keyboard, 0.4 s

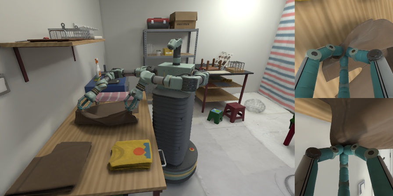R -505 484 954, -54 53 -65, 49 -42 -76, 0, tips 0 -9 144, 6 4 142, -6 4 142. L -133 442 853, -51 81 -29, -80 -57 -19, 3, tips 0 9 143, 10 -4 142, -7 -4 142. Base. Camera 1379, 0 39 92, 100 1 0

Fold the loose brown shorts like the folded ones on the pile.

R> d3 s31 z13 L> d2 s31 z8 B -25 -17 0.0
